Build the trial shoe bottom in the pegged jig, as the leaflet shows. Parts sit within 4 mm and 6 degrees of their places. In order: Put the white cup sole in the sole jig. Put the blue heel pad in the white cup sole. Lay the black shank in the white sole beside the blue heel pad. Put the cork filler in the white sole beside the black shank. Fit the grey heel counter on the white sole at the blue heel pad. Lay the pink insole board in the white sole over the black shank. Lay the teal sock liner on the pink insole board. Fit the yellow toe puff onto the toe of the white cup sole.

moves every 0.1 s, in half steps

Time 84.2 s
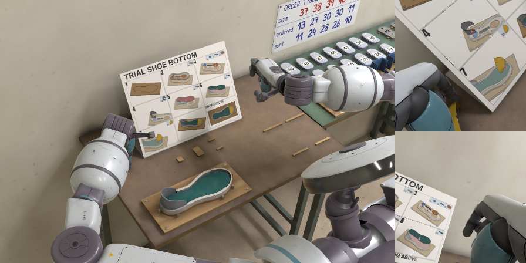C542 R556759598473585546480449583031t524523635i524594637m508554593e691736561 L447807558500600502519502402052t521491653i522392654m508446587e439755417

L500496498m500500496
L499482486
L501466469t501492500m500500496
L514450441
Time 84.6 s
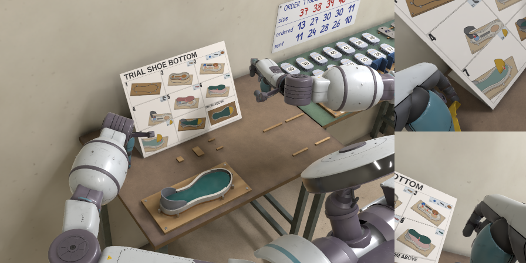C542 R556759599473585546480449583031t524523635i524594637m508554593e691736561 L447802553500600502519502402052t521491653i522392654m509446582e439754414

L535442421500504500500m500499497
L557448423500522498500
L571462441497544496500e496488454
L572474459497562496500m500499498e498494480
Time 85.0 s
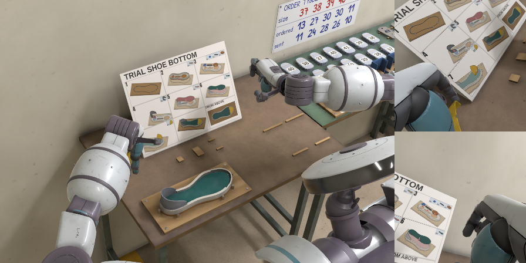C542 R556759598473585546480449583031t524523635i524594637m508554593e691736561 L460792539501600502498502400052t522491653i522392654m508445580e437751401

L570480473497570494500e500502498
L567488480497572494500e501510518
L564488484499574494500e503512530
L563490487497574494500
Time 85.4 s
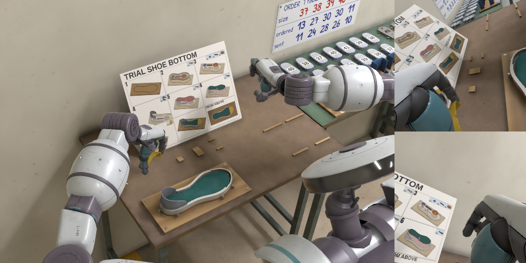C542 R556759599473585546480449583031t524523635i524594637m508554593e691736561 L474789534503600501449502414052t522491653i522392654m508444578e437752403

L563490491497574494500
L564494493495574495500
L562496495495574495500e514510579
L562496497495572497500e517504584
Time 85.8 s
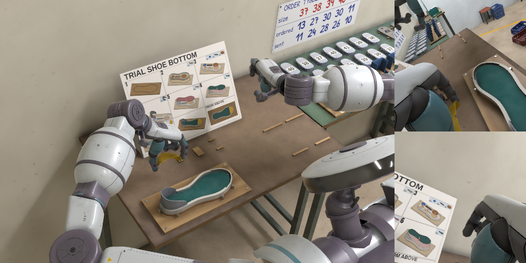C542 R556759599473585546480449583031t524523635i524594637m508554593e691736561 L487788532505600497413502451052t522491653i522392654m508444578e439755416

L562494497495572497500e522504589
L565496499494574499500e527502593
L565498499494574499500e534502600
L567500500494574501500e538502597
